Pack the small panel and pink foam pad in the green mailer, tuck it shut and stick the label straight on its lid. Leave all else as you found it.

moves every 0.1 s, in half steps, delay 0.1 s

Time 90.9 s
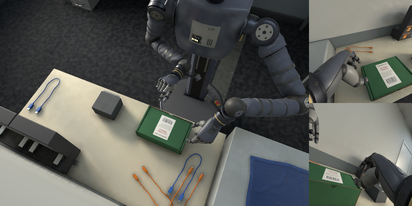C563 R502736378456550425461415466024t515519624i515574626m507543574r490540566l479539560e490749489 L533727332451585522540500592036t515488624i515419625m507456574r490460566l479461559e645710357

done
